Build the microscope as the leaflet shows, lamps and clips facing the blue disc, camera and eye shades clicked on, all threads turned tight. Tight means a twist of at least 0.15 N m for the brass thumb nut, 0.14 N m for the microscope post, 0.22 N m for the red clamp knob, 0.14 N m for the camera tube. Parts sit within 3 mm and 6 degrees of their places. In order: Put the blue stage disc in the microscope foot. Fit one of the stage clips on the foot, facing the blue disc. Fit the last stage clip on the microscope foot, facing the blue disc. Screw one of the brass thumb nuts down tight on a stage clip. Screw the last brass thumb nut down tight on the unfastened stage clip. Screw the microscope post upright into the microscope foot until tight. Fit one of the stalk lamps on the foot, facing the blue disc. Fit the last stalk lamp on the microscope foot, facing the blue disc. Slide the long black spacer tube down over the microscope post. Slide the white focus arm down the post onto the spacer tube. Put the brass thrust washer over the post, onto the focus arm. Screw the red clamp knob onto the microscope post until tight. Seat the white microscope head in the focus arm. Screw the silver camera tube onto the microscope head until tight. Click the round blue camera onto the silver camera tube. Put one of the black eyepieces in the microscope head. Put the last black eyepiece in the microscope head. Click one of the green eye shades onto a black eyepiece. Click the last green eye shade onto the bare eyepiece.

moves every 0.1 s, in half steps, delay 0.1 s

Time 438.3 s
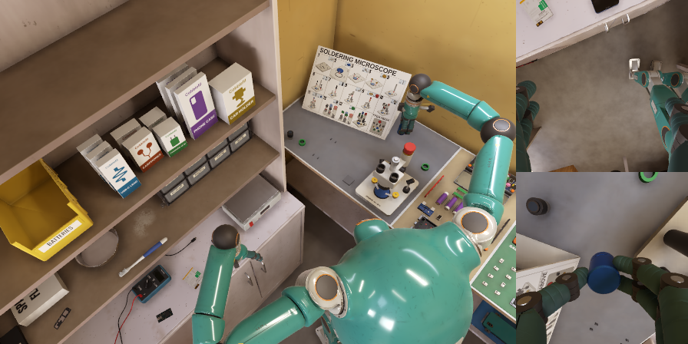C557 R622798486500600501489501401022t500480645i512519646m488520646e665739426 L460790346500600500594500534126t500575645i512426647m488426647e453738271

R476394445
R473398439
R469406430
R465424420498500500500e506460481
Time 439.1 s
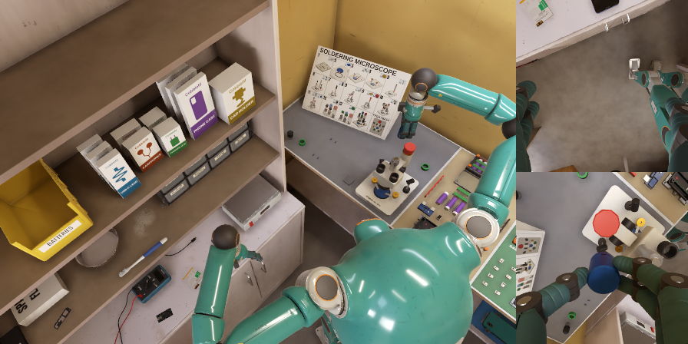C557 R608766453500600501488501401022t500480645i512519646m488520646e671723418 L460790346500600500594500534126t500575645i512426647m488426647e453738271

R463516415
R474522441
R485522468
R493516487
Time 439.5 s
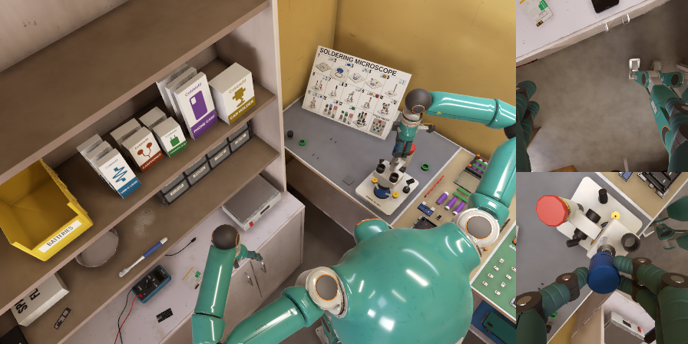C557 R601770438500600501488501401022t500480645i512519646m488520646e671721417 L460790346500600500594500534126t500575645i512426647m488426647e453738271

hold
hold
hold
R502500502498500500500
R506502503496500500500
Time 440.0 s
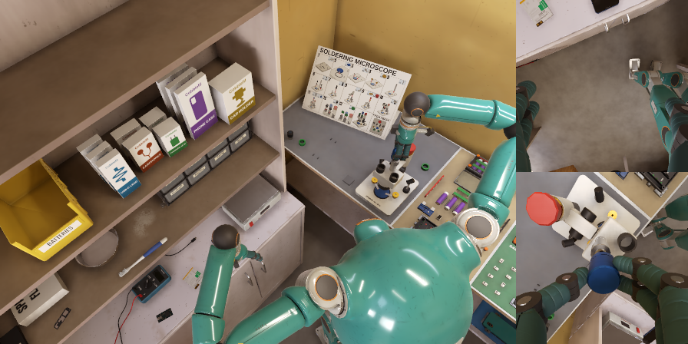C557 R600771437500600501488501401022t500480645i512519646m488520646e671722417 L460790346500600500594500534126t500575645i512426647m488426647e453738271

R508504505496500502500
R508504505496500502500
R506504503
R504506500
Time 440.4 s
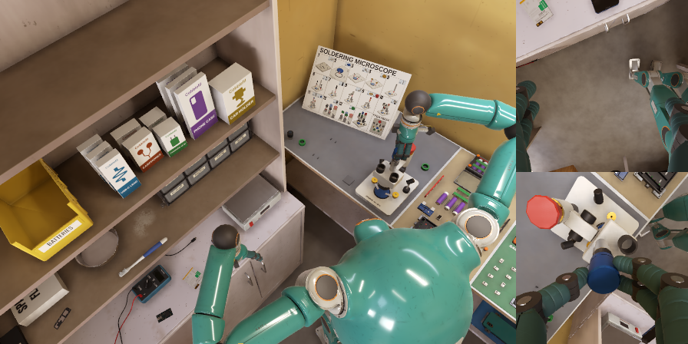C557 R602772437499600498488498401022t500480645i512519646m488520646e672723417 L460790346500600500594500534126t500575645i512426647m488426647e453738271

R502506500
R500506500
R500508500
R500508500
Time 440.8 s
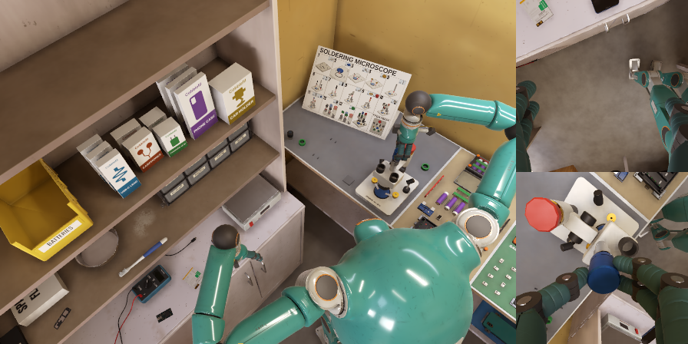C557 R602773438499600497488497401022t500480645i512519646m488520646e673723417 L460790346500600500594500534126t500575645i512426647m488426647e453738271

R500508500
R500508500
R500508500
R500510500
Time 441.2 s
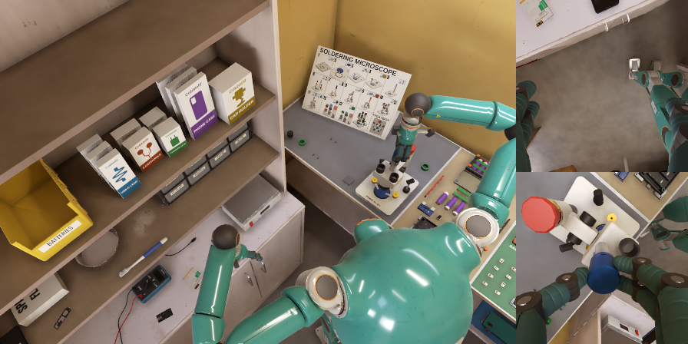C557 R602775437500600497488497401022t500480645i512519646m488520646e673724417 L460790346500600500594500534126t500575645i512426647m488426647e453738271

R500508500
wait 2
R500506502t500529486i500476490m500475490
R500510500t500533482i500473487m500472487
R500514500i500472487
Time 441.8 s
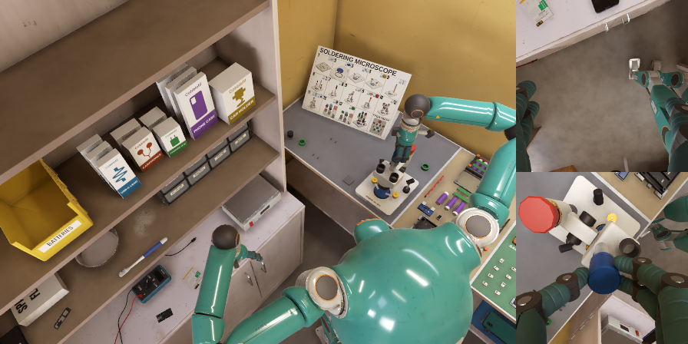C557 R602776437499600498488497401022t500480645i512519646m488520646e673724417 L460790346500600500594500534126t500575645i512426647m488426647e453738271

R500518500m500471487e502498498
R502520500
R502524500
R502528500
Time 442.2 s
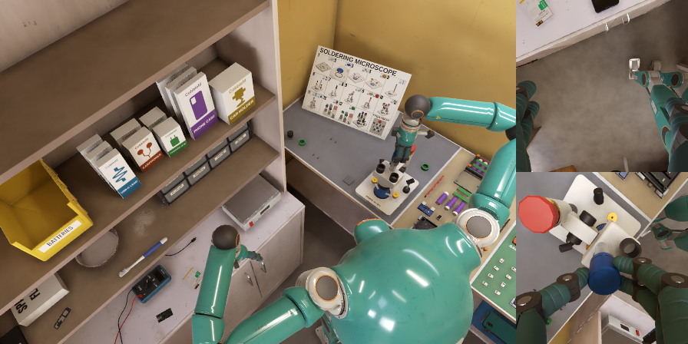C557 R602776437499600498488498401021t500481644i512518646m488519646e673723416 L460790346500600500594500534126t500575645i512426647m488426647e453738271

R502530500t500533482i500473488m500472488
R502500502
hold
L500498502
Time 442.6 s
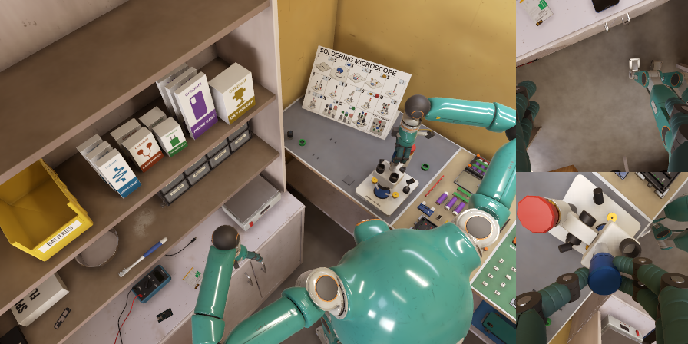C557 R602776437499600497488497401021t500481644i512519646m488520646e673724417 L460790346500600500594500534126t500575645i512426647m488426647e453738272

hold
hold
hold
Rt500519492i500484494m500484494
Rt500502500i500498500m500498500
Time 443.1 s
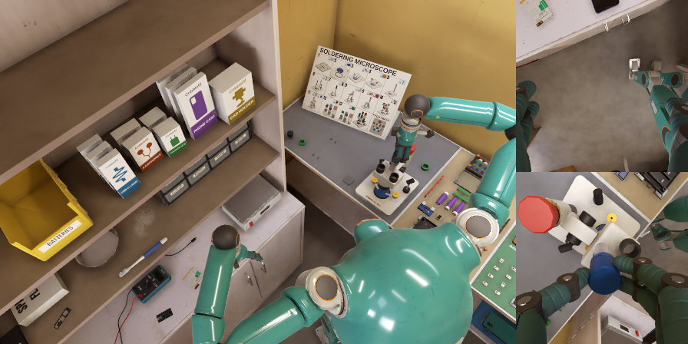C557 R602776437499600497488497401023t500480644i512520646m488521647e673724417 L460790346500600500594500534126t500575645i512426647m488426647e453738271

Rt500499500i500501500m500501500
R500502500t500498500i500502500m500502500
R500502500t500497500i500503500m500503500
Rt500497500i500503500m500503500
hold
Ri500502500m500502500
Rt500498500i500502500
hold
Rt500498501
Ri500501500
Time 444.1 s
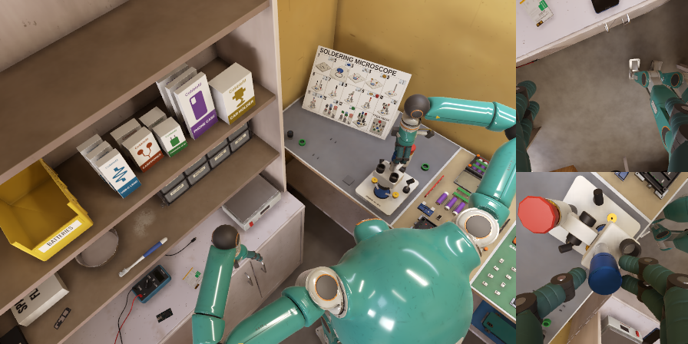C557 R602776437499600497488497401035t500474645i512525647m488526647e673724417 L460790346500600500594500534126t500575645i512426647m488426647e453738271

hold
Rt500499500
R500490500
R500472500
R501454506
R508442517
